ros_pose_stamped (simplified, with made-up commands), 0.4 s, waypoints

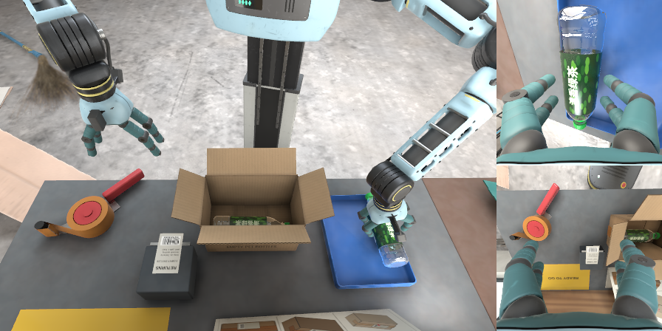R 470 -214 311, 0 0 -100, -26 96 0, 112, tips 19 -66 131, 19 66 131, -19 66 131, -19 -66 131. L 371 407 64, -11 33 -94, 28 -90 -34, 67, tips 19 42 131, 19 -42 131, -19 -42 131, -19 42 131. Base. Camera 781 127 739, -59 -15 -79, -25 97 1
right_pose: {position: {x: 0.4704, y: -0.2145, z: 0.3113}, orientation: {x: 0.133, y: -0.991, z: -0.001, w: 0.002}}
right_gripper: {position: 0.1117}
right_thumb: {thumb_x: 0.0186, thumb_y: -0.0658, thumb_z: 0.1312}
right_index: {index_x: 0.0186, index_y: 0.0657, index_z: 0.1312}
right_middle: {middle_x: -0.0186, middle_y: 0.0657, middle_z: 0.1312}
right_ring: {ring_x: -0.0186, ring_y: -0.0657, ring_z: 0.1312}
left_pose: {position: {x: 0.3707, y: 0.4068, z: 0.0638}, orientation: {x: -0.973, y: -0.150, z: 0.029, w: 0.173}}
left_gripper: {position: 0.0673}
left_thumb: {thumb_x: 0.0185, thumb_y: 0.0419, thumb_z: 0.1306}
left_index: {index_x: 0.0186, index_y: -0.0416, index_z: 0.1309}
left_middle: {middle_x: -0.0186, middle_y: -0.0416, middle_z: 0.1312}
left_ring: {ring_x: -0.0186, ring_y: 0.0416, ring_z: 0.1308}
base: {forward: 0.0000, left: 0.0000, turn_left: 0.000}

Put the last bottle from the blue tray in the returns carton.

right_pose: {position: {x: 0.4701, y: -0.2147, z: 0.3113}, orientation: {x: 0.133, y: -0.991, z: -0.001, w: 0.002}}
left_pose: {position: {x: 0.3684, y: 0.4147, z: 0.0407}, orientation: {x: -0.973, y: -0.150, z: 0.026, w: 0.174}}
left_gripper: {position: 0.0683}
left_thumb: {thumb_x: 0.0185, thumb_y: 0.0424, thumb_z: 0.1306}
left_index: {index_x: 0.0186, index_y: -0.0428, index_z: 0.1309}
left_middle: {middle_x: -0.0186, middle_y: -0.0413, middle_z: 0.1312}
left_ring: {ring_x: -0.0186, ring_y: 0.0419, ring_z: 0.1308}
base: {forward: 0.0000, left: -0.0001, turn_left: 0.000}
